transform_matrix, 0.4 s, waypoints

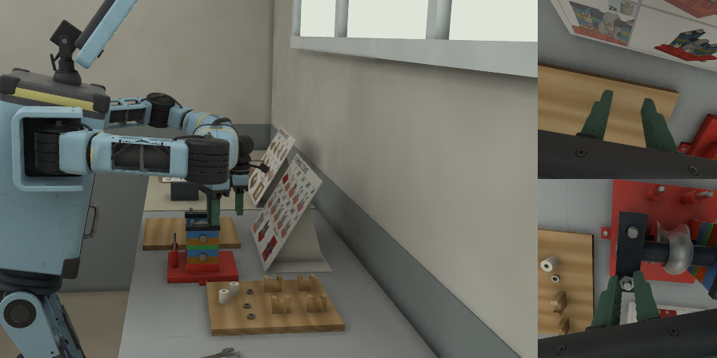R 398 -92 164, 0 -1 -100, -19 98 -1, 16. L 546 226 99, 1 0 -100, -14 -99 0, 35. Base. Camera 70 -1742 648, 27 94 -22, 96 -27 3
right matrix: -0.983 -0.185 0.000 0.398 -0.185 0.983 -0.013 -0.092 0.003 -0.013 -1.000 0.164; gripper: 0.016
left matrix: 0.990 -0.141 0.006 0.546 -0.141 -0.990 -0.001 0.226 0.006 0.000 -1.000 0.099; gripper: 0.035
base: 0.000 0.000 0.000

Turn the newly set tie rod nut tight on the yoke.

right matrix: -0.723 0.691 0.003 0.398 0.691 0.723 -0.009 -0.092 -0.008 -0.004 -1.000 0.164; gripper: 0.007
left matrix: 0.990 -0.141 0.007 0.546 -0.141 -0.990 0.000 0.226 0.007 -0.001 -1.000 0.100
